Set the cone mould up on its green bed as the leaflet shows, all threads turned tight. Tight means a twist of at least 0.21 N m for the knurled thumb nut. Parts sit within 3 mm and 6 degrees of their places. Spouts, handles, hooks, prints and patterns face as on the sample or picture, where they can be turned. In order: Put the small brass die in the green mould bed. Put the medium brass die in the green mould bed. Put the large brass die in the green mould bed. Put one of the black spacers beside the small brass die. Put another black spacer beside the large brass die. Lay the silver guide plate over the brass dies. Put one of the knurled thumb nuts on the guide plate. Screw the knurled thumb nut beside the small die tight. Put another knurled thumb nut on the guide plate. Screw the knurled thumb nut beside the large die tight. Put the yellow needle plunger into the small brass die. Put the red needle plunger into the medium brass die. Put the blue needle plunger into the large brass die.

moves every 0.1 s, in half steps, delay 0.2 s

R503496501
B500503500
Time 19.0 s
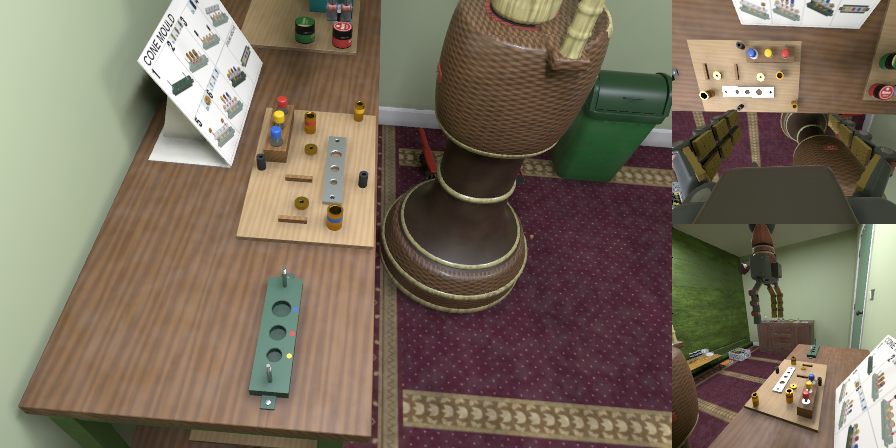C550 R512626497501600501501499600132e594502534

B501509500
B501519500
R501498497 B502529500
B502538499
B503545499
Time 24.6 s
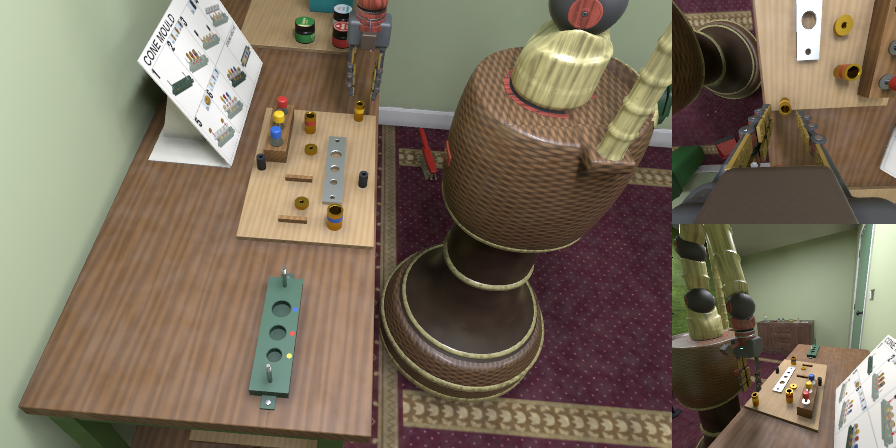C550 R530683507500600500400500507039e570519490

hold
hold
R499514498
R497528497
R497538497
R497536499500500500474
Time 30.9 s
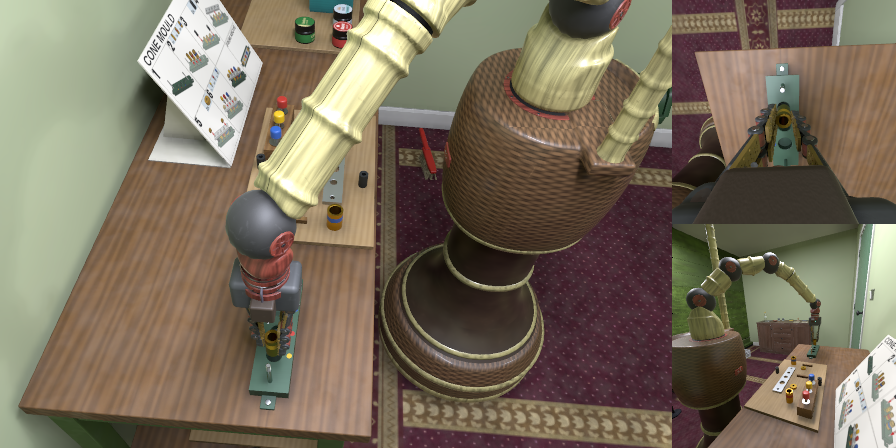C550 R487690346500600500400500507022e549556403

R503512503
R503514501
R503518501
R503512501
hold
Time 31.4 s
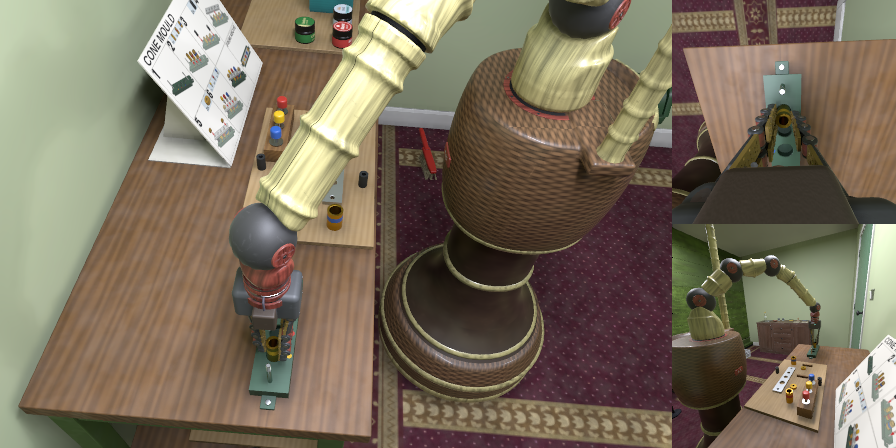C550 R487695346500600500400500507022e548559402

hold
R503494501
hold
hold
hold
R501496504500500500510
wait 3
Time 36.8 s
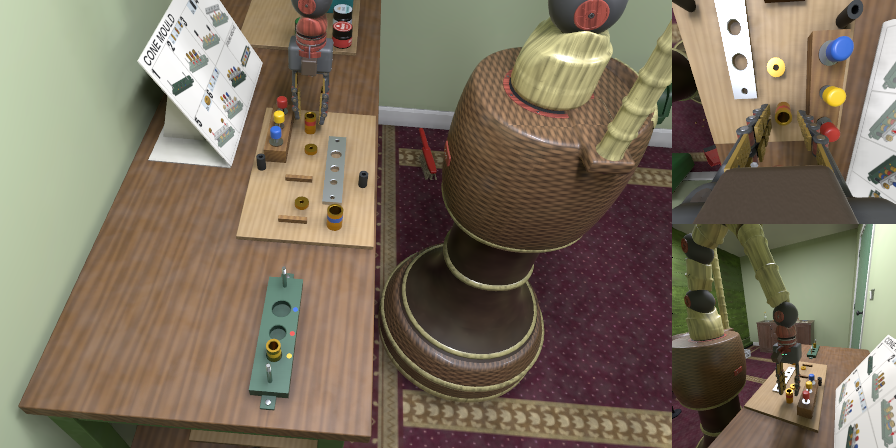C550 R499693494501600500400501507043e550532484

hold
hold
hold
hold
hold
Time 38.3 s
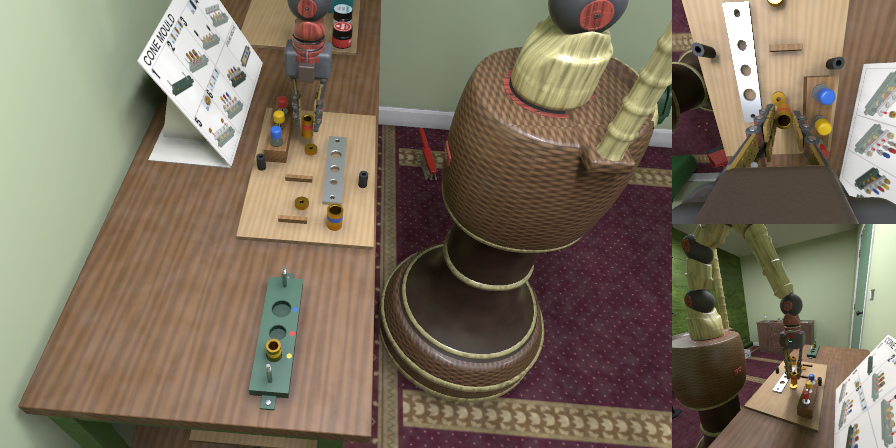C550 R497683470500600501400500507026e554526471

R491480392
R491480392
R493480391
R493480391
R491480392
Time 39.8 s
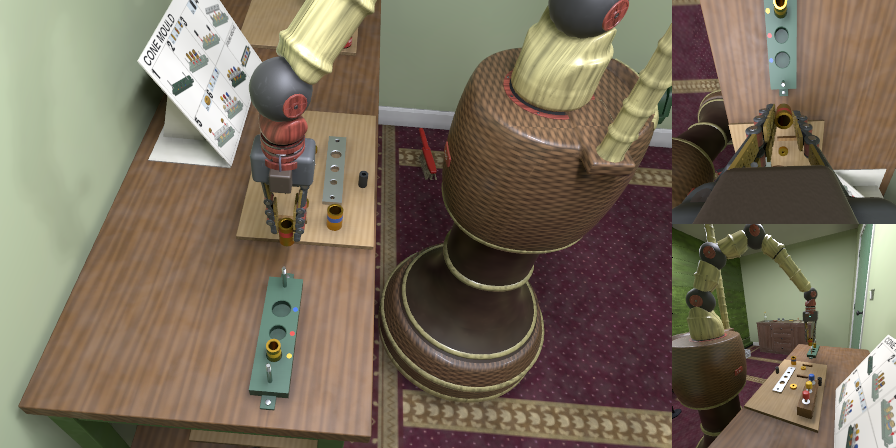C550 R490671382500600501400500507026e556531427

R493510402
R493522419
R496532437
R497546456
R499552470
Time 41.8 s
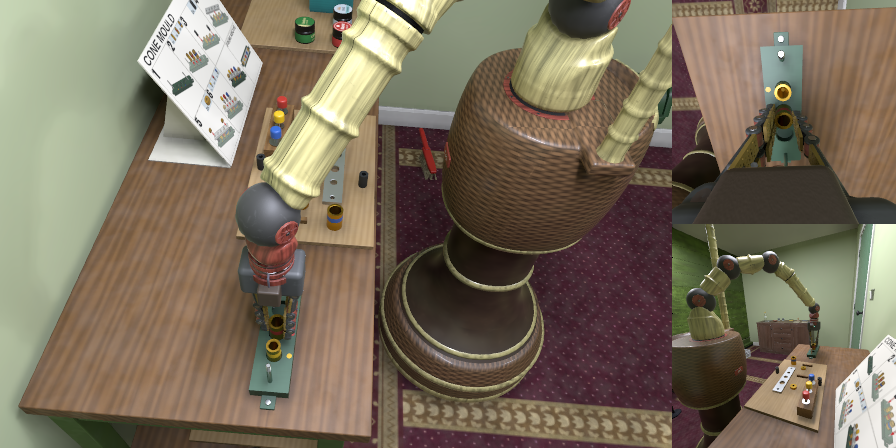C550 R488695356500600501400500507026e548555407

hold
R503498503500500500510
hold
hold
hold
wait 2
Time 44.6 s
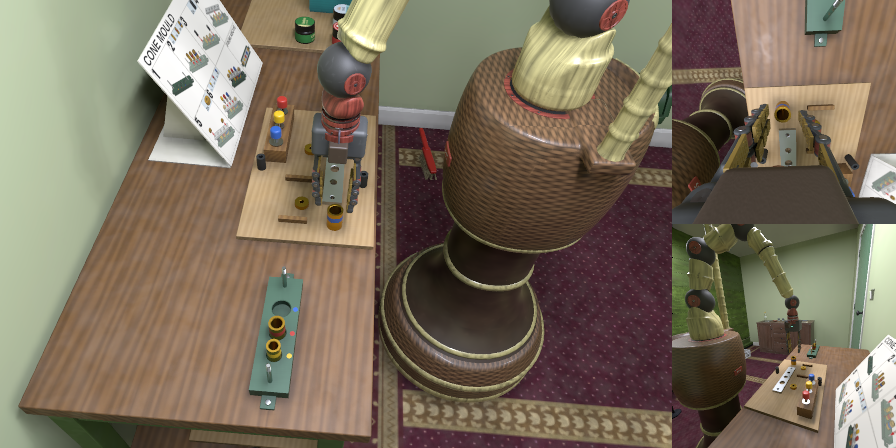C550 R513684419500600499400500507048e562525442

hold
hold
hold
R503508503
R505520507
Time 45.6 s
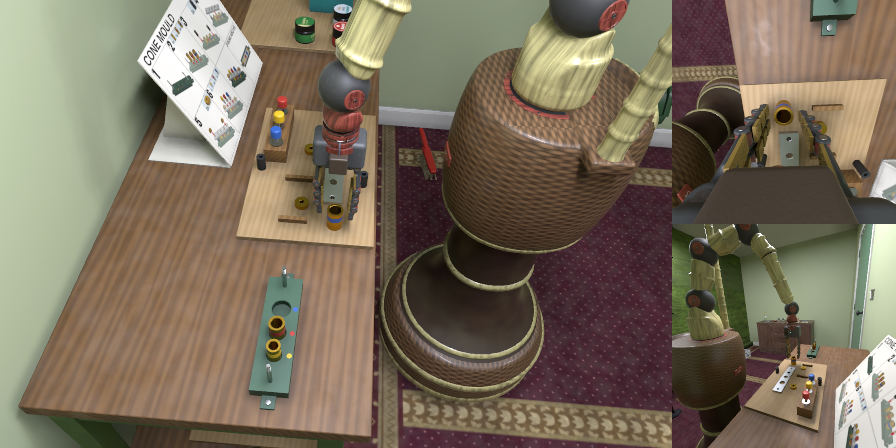C550 R513692420501600500400501507048e558530440

hold
hold
hold
hold
hold
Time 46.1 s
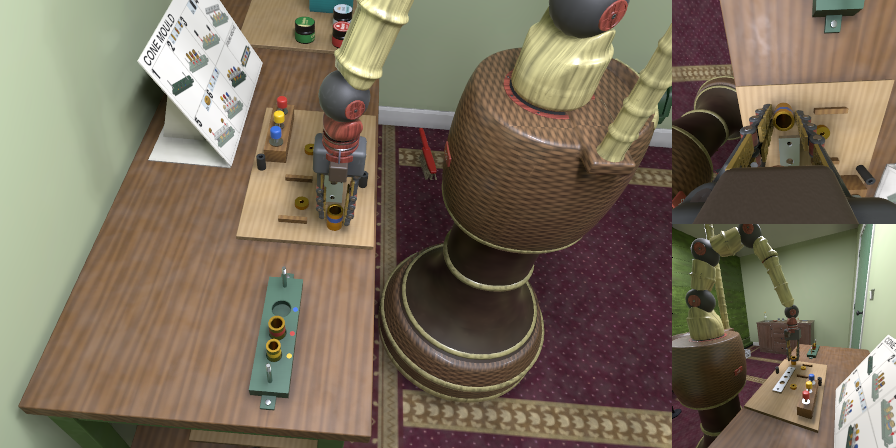C550 R513695420500600500400500507032e557531440

hold
R500476500
R499456492
R490442463
R483440436
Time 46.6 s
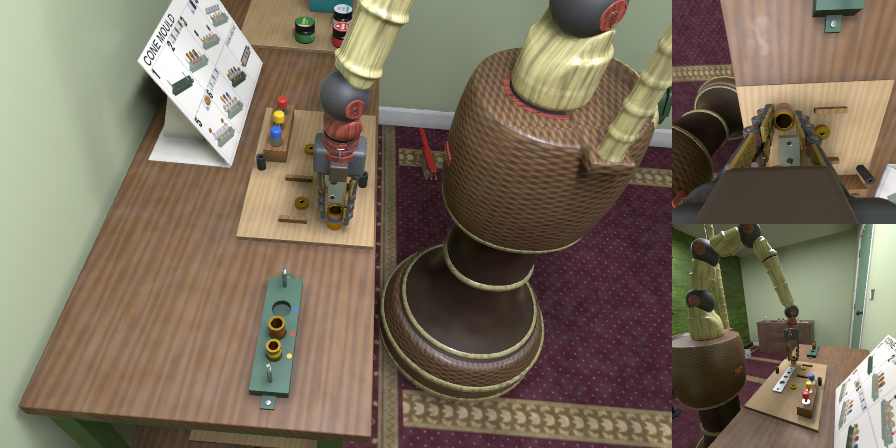C550 R513692419500600500400500507031e559529440

R474446413
R470456409
R464460409
R460458410
R458458411
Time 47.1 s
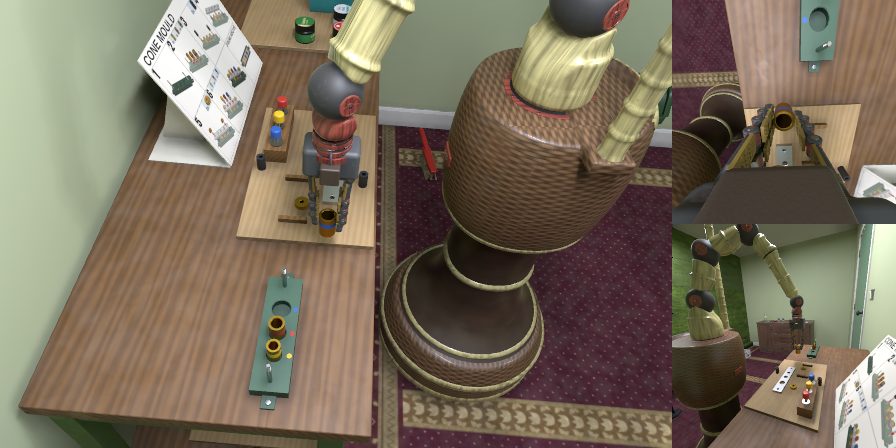C550 R507680400500600501400500507031e562527432

R454460413
R449466415
R447478422
R460510443
R474542463
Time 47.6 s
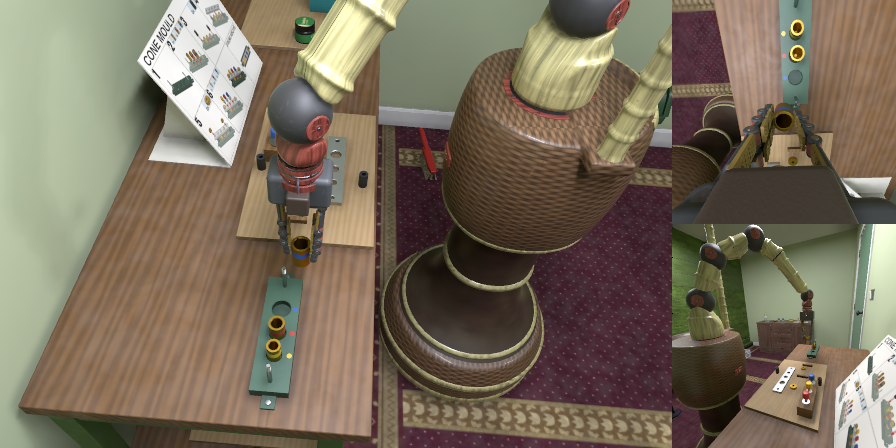C550 R493671374500600501400500507031e558533422

R489560483
R494560491
R499552498
R501540502
R503520503
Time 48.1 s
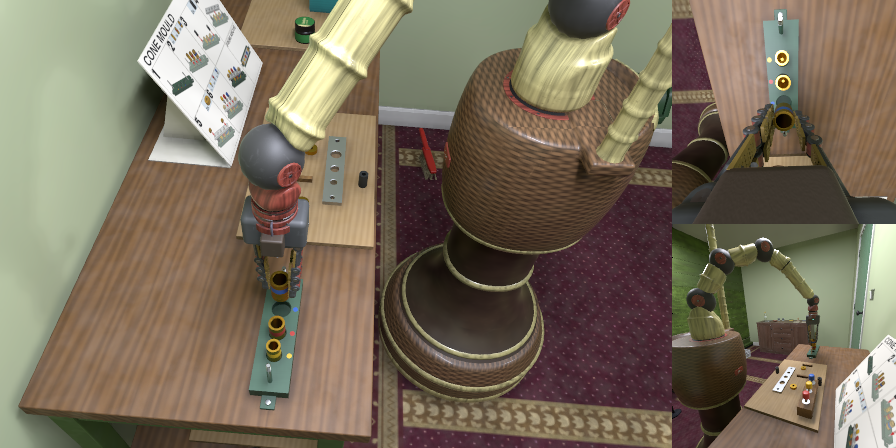C550 R489685368500600501400500507031e551544416

R503504503
hold
hold
R501506502
R501516502
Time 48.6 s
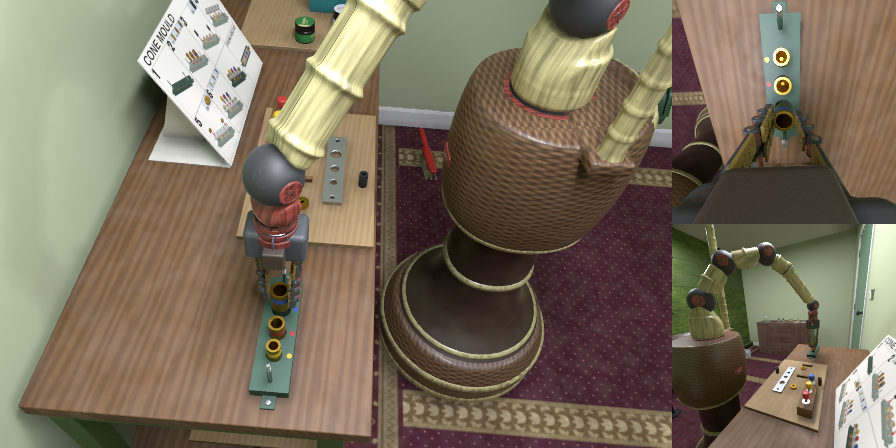C550 R489689368500600500400500507031e550546415

R503520501
R503514501
R503514503
R503514503
R503508501
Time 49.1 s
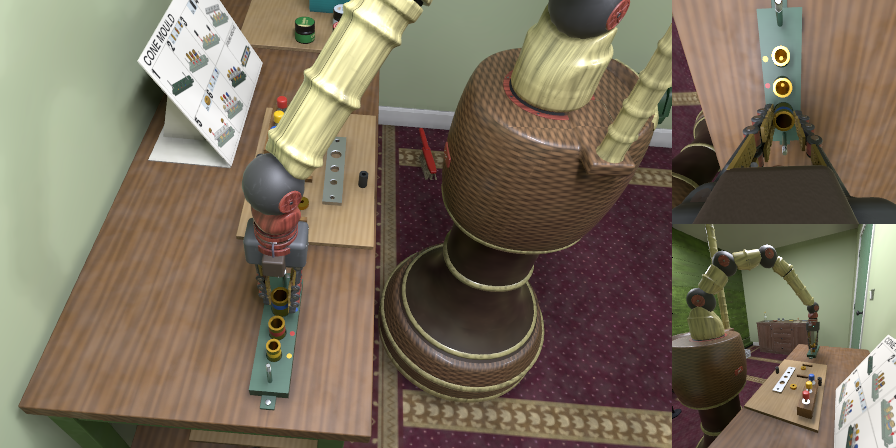C550 R489694368500600501400500507031e549549414

hold
hold
hold
R501498504499500498510
hold
hold
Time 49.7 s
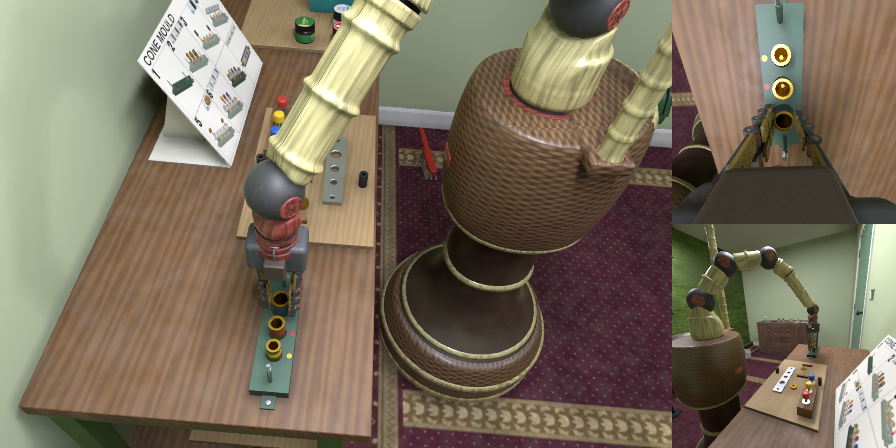C550 R489696368500600501400500507031e548551413

hold
R503496501
hold
R503482501
R503460501
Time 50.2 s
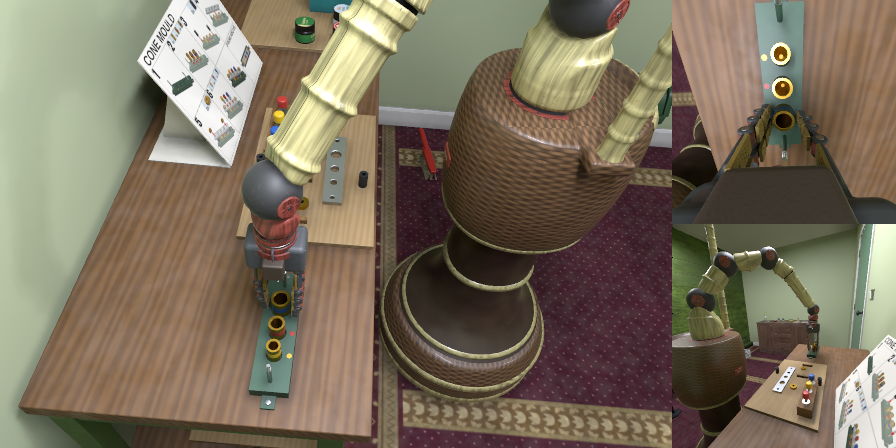C550 R489696368501600500400501507041e548551413

R505432507
R514412518
R527414541500500500493
R548442571
R560476592500500500500
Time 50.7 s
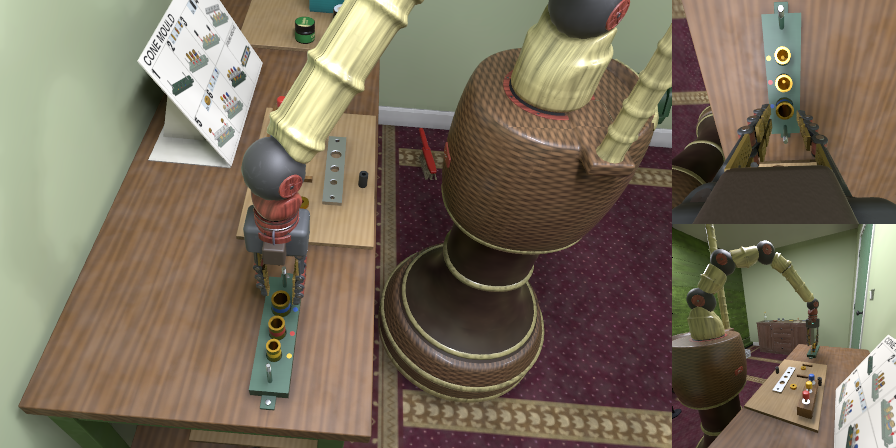C550 R490682371500600500400500507041e554538419

R563496600
R562506600
R560508601
R559508604
R555508605
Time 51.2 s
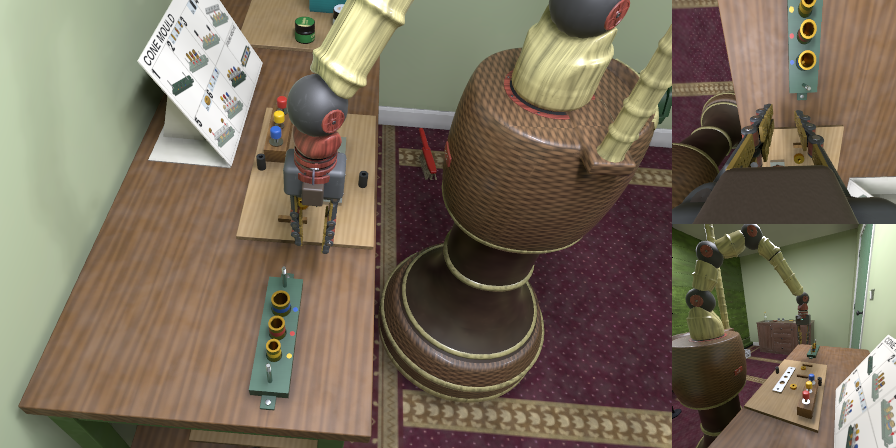C550 R507678397500600499400500507034e563526433

R554508608
R551508607
R549506607
R547508608
R543510608
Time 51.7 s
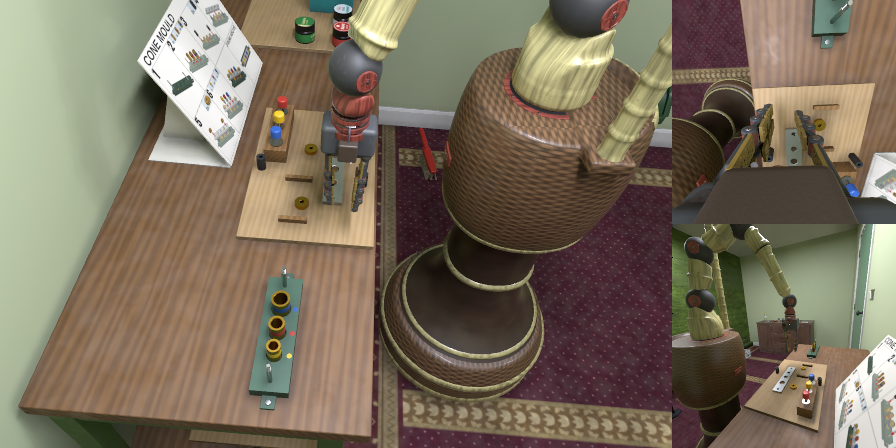C550 R519681422500600499400500507034e568520446

R542514604
R531520582
R520530550
R507528523
R503514507
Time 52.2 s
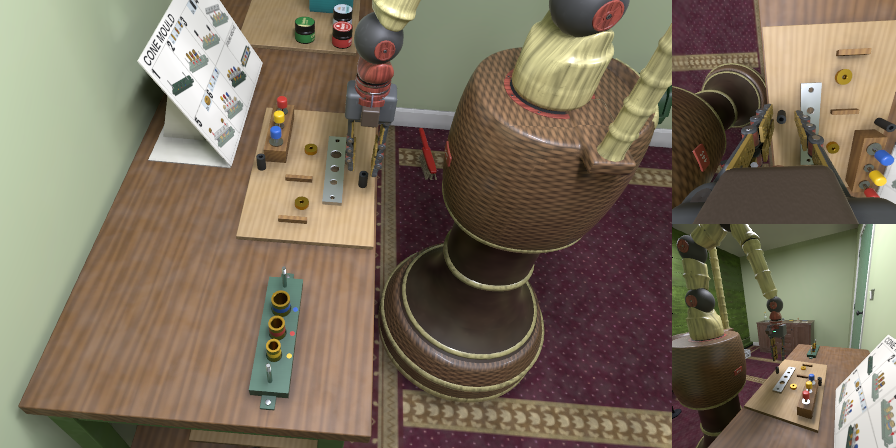C550 R529686448500600499400500507034e568520457

hold
hold
hold
R502508506
R503520507
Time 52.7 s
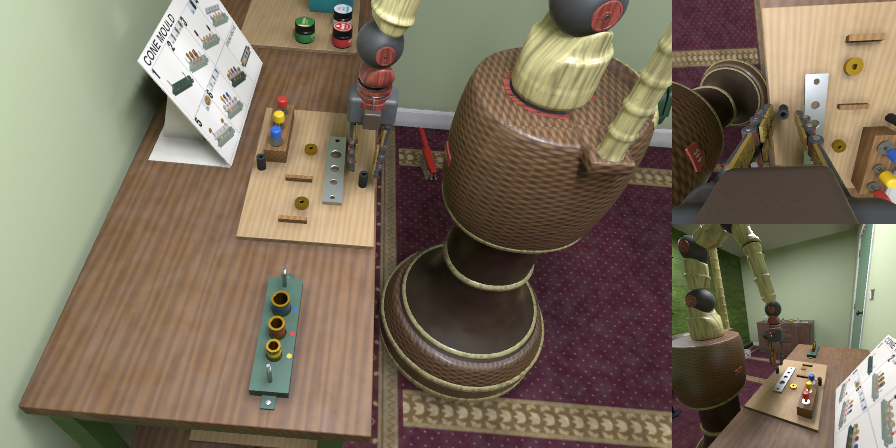C550 R529688448500600500400500507034e567522457

R503528507
R501528504501500502475
R503528503
R503522501
R503510501500500500500
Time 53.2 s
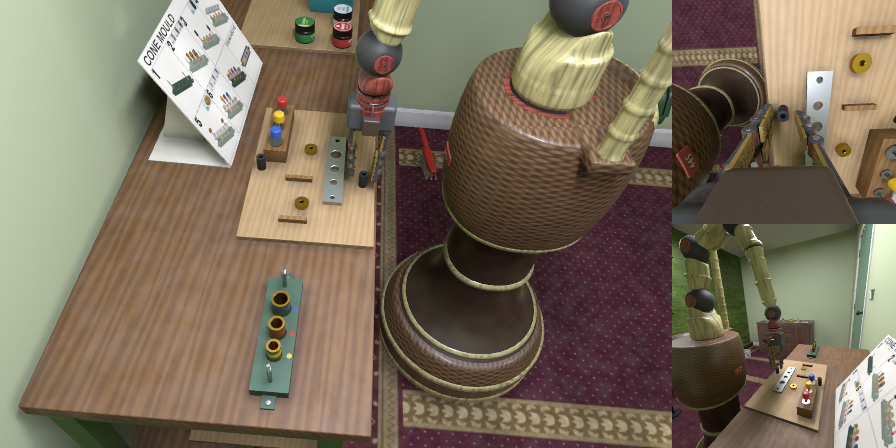C550 R529696449500600500400500507034e562527456

hold
hold
hold
hold
R501498502
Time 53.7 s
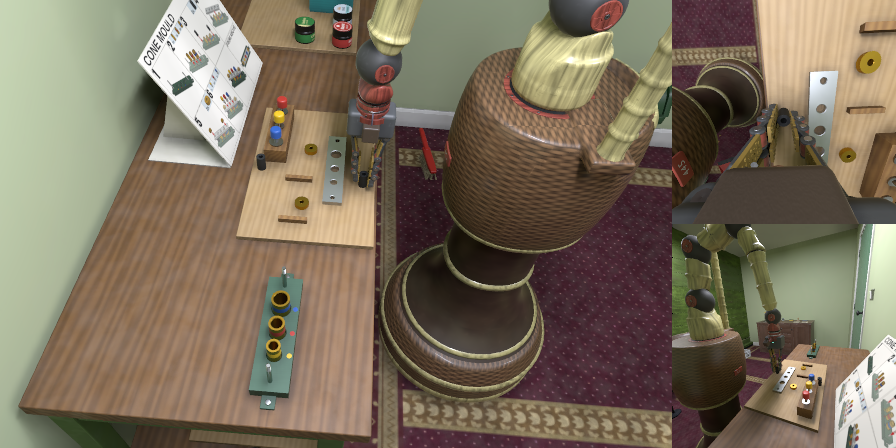C550 R529697449500600500400500507018e560528456

hold
hold
R500476494
R495456483
R483450451
R473458422
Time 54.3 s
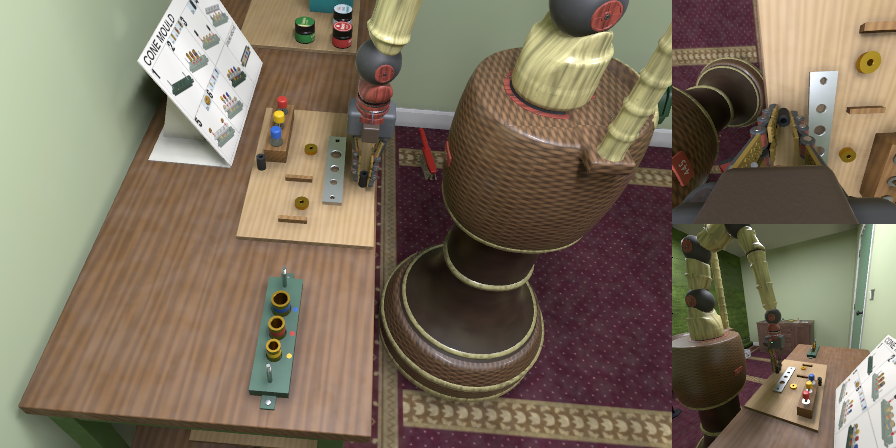C550 R528693448500600500400500507018e563525456

R463468401
R458476396
R460480393
R460480395
R462478394
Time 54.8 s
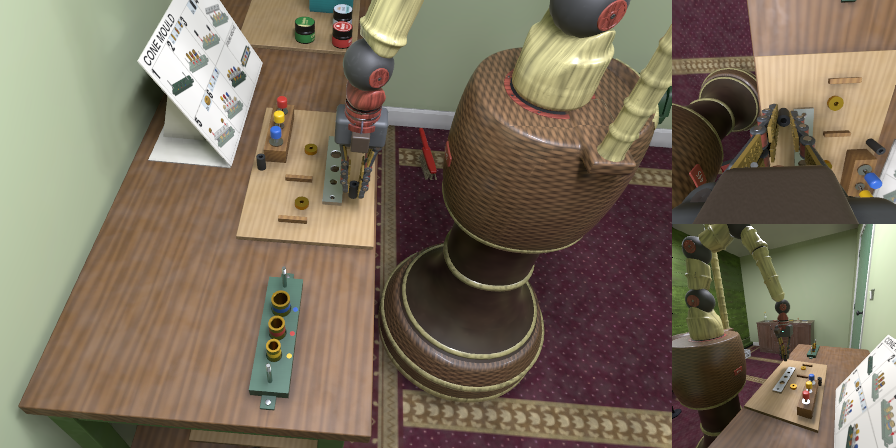C550 R520686426500600501400500507018e565524443

R462480394
R460480395
R460480395
R460478395
R460478395
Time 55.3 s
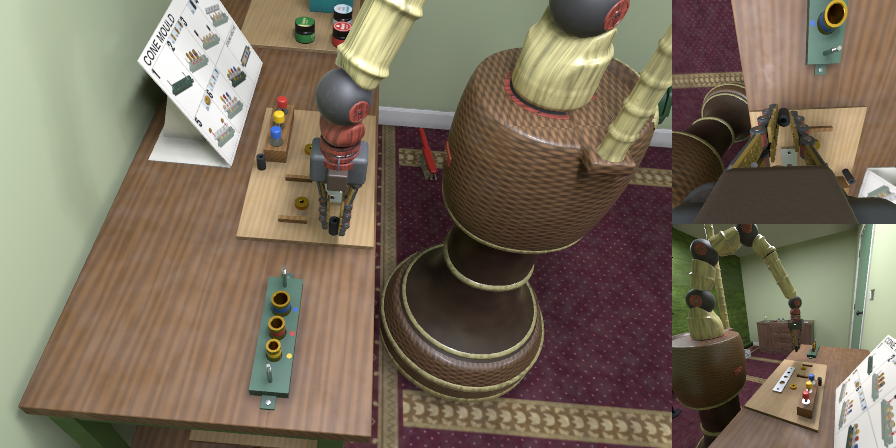C550 R510682398500600501400500507018e563528430

R460480395
R460480395
R461480397
R463478396
R461478397
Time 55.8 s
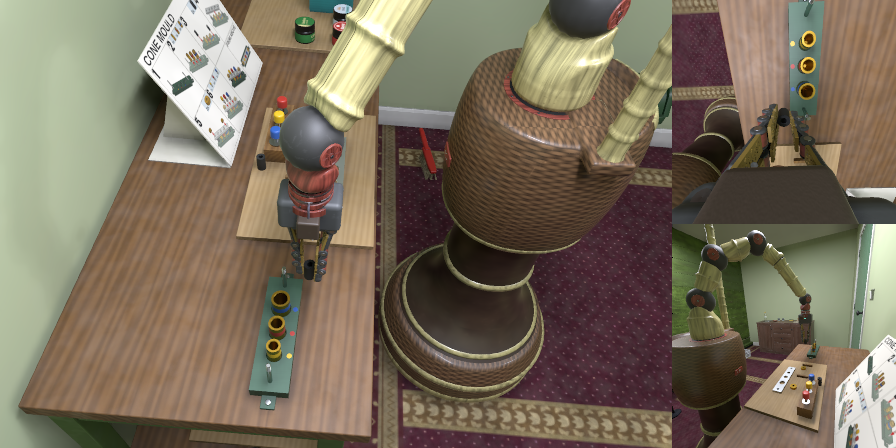C550 R499677369500600501400500507018e558536416

R461480397
R463484401
R466492410
R477508438
R489520468
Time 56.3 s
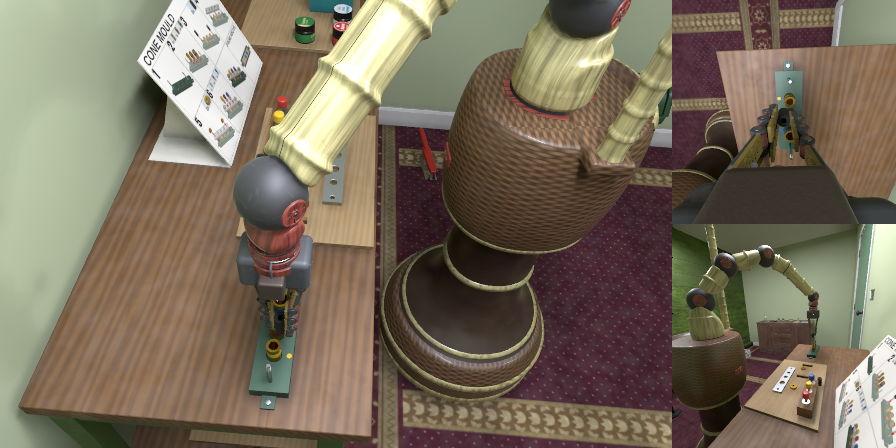C550 R489673342500600501400500507018e553550403

R498514490
R502502499
hold
hold
R501508502499502498500
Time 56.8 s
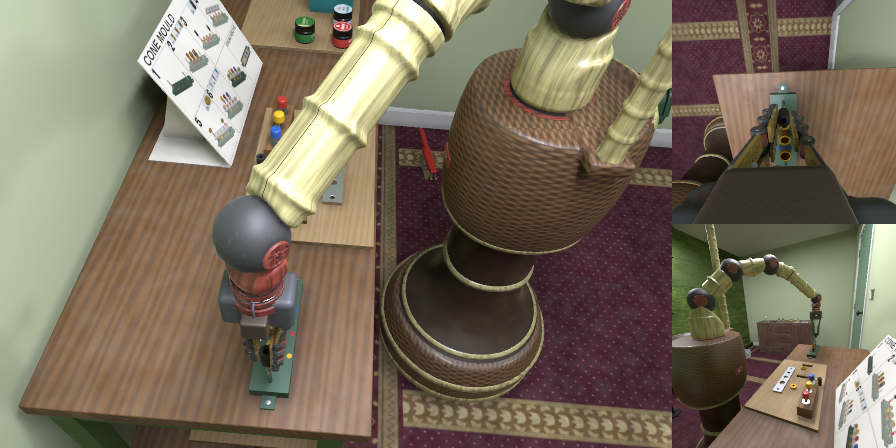C550 R486677335500600501400500507018e552555400

R501518502
R501520502
R503516501
R503522503
R503538503
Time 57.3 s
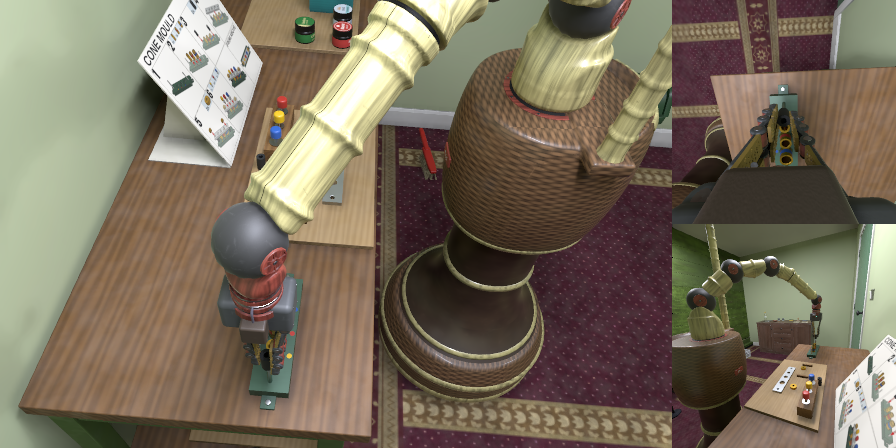C550 R486681334501600500400501508018e551558399

R503548503
R503550501
R501542502
R501530504
R503512503
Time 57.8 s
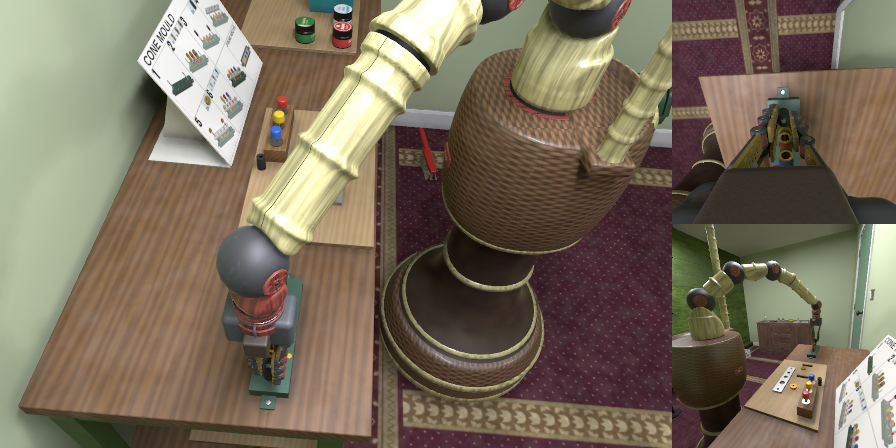C550 R486692334501600501400501508018e549566397

R503502503
hold
hold
R503498503500500500511
hold
hold
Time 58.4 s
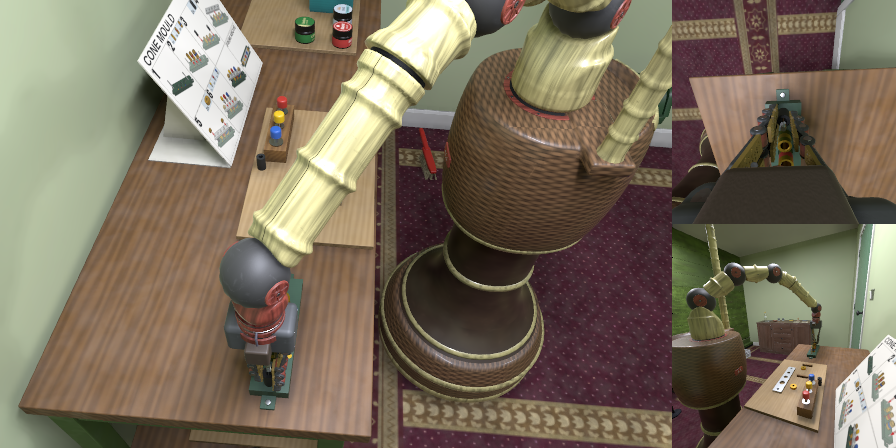C550 R486695334500600500400500508018e548567397

hold
hold
hold
R501484502
R501464502
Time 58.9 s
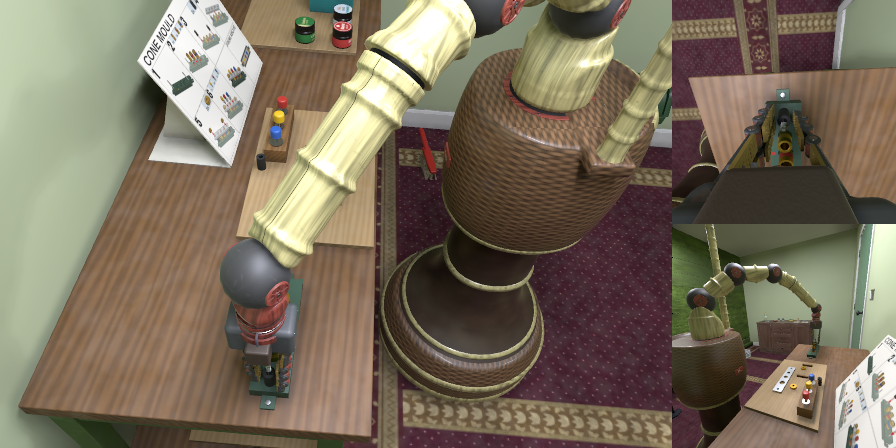C550 R486696335501600500400501508029e548567397

R501434502
R501408504
R499410524500504500506
R497436562500510500500
R492470594500514500500
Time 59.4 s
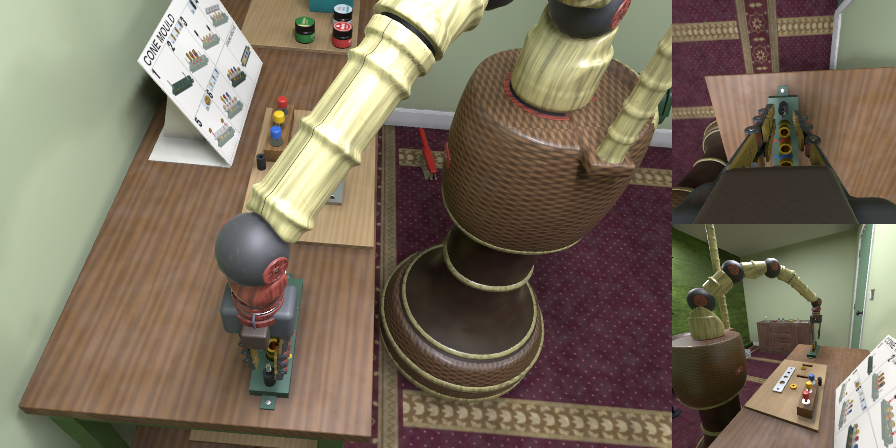C550 R486680336500600500400500509029e551556401

R491490607500516500500
R490502610500518500500
R490504610502518499500
R490502610502518499500
R492502611502516499500
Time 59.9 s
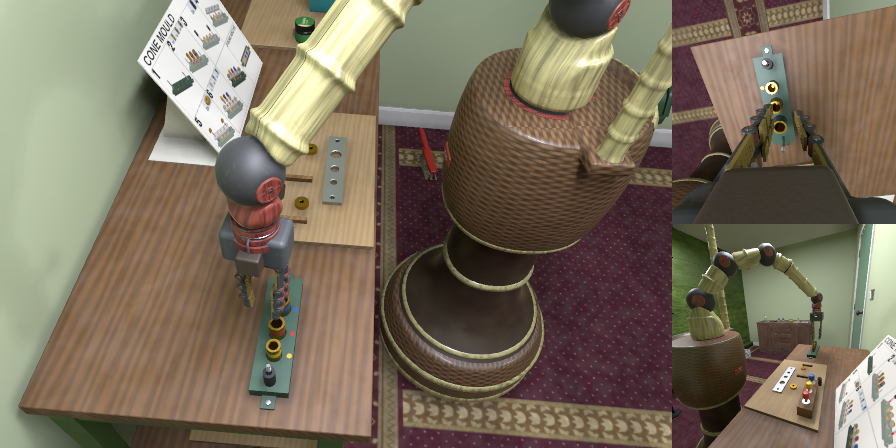C550 R483677365500600500403500525035e550544415

R492502611500516500500
R491504611500518500500
R489504612503518501500
R491504611503518501500
R490502610502516499500
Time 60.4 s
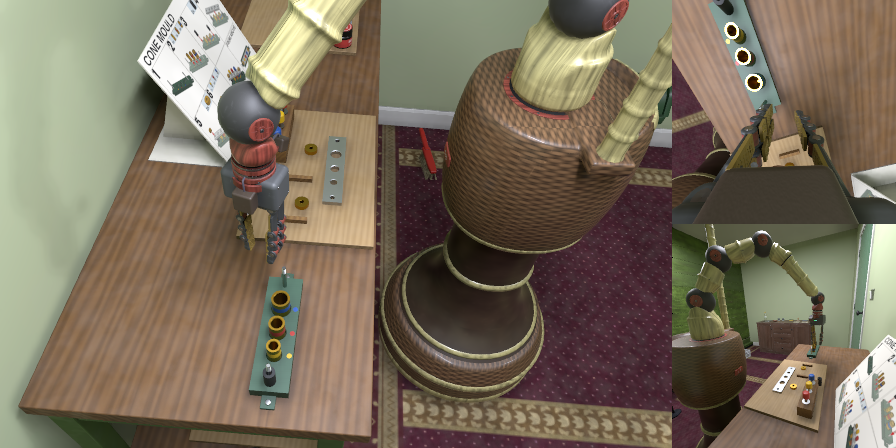C550 R480679391500600499408500538035e548538430

R492504611502516499500
R490502610502518499500
R491504611501518502500
R490504610501518502500
R492504611502516499500
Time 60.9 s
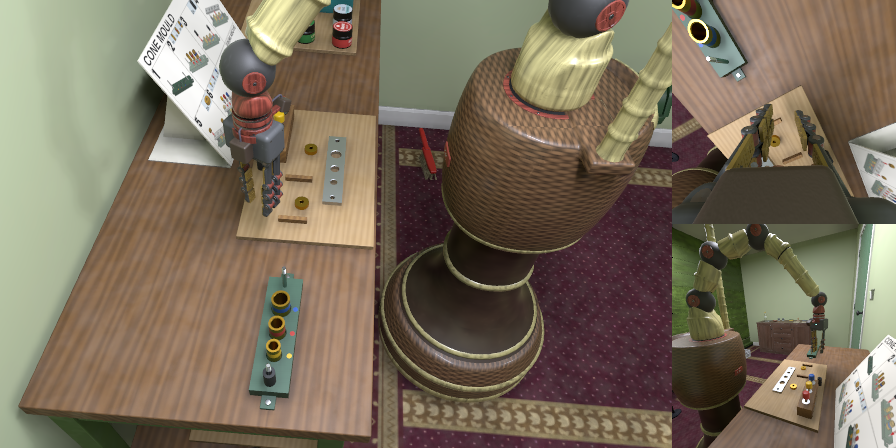C550 R476681423500600499416500554035e546535444

R490502610502516499500
R491504611503518501500
R489506608503518501500
R491512602500516500500
R493520580500512500500
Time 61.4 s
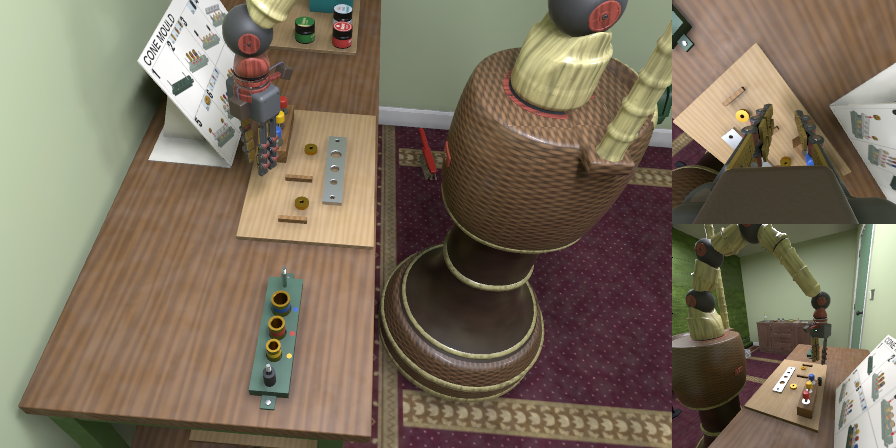C550 R473683451500600500425500566035e543535459

R498528550
R500524522503504501500
R500510506503502501500
hold
hold
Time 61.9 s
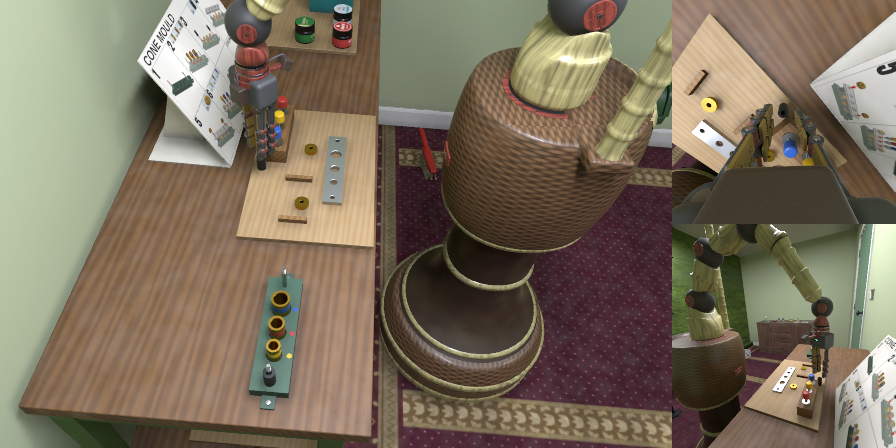C550 R472689461500600500429500570035e540539465

hold
R503508503
R505522502
R505530502
R503528501500500500475
